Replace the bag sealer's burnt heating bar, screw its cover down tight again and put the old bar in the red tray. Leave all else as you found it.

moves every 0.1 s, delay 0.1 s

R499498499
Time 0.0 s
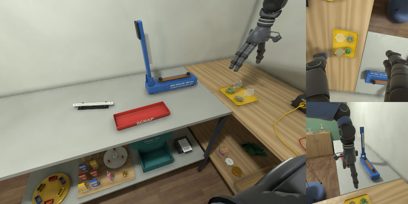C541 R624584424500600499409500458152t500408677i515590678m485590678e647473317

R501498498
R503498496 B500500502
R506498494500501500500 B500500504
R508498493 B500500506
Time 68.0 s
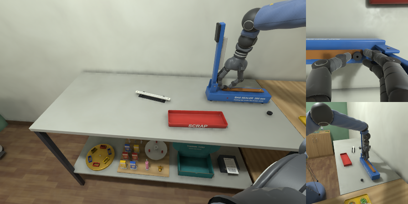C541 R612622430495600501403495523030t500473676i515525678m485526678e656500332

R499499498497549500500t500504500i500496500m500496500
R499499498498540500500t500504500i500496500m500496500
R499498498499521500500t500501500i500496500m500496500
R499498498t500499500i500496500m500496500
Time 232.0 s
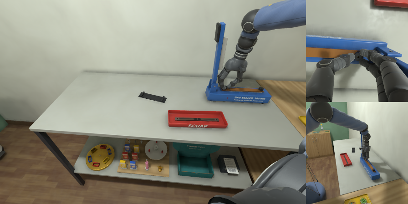C541 R613623429495600500400495507011t500483676i515517678m485517678e653495332

hold
R500497498500497500500t500510496i500491497m500488496
R500496498500495500500t500504499i500496499m500496499
Rt500499500i500501500m500501500
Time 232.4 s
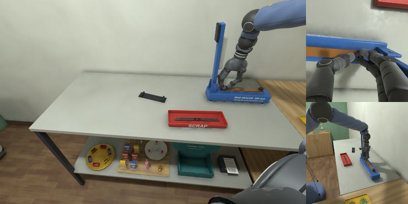C541 R613623429495600501400495504012t500483676i515517678m485517678e653495332

Rt500498500i500502500m500502500
Rt500497499i500503499m500503499
Rt500496499i500504499m500504499
Rt500493500i500506499m500507499
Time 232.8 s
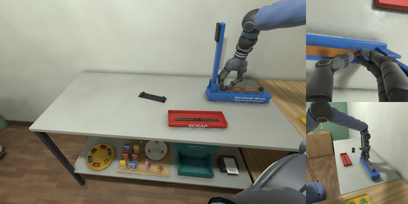C541 R613623429495600501400495502017t500480676i515520678m485520678e653495332

R499493499t500491501i500508500m500510500
R499485499t500484501i500515500m500515500
R502479499t500484501i500516501m500515500
R506477498
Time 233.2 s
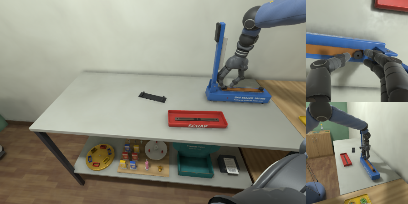C541 R613619429495600501400495502042t500467676i515531678m485533678e652493331

R513477497
R519476496
R521475490
R519474483500500499500
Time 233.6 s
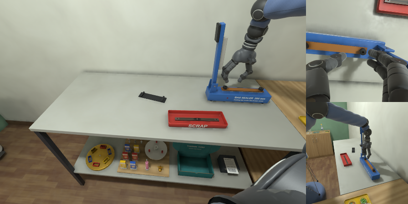C541 R619609428495600501400495502059t500459677i515540678m485540678e653490326

R515475475500500498500
R510475468499500497500
R508476464499500497500e505485473
R507477464499500497500
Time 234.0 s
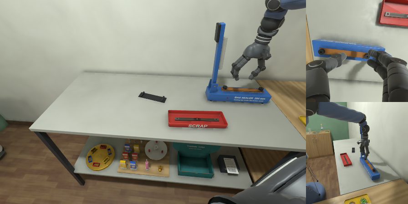C541 R625601419497600501400497502059t500459677i515540678m485540678e657485315

R507482469
R505487478e499487485
R502492487499500499500e494487494
Re495493500
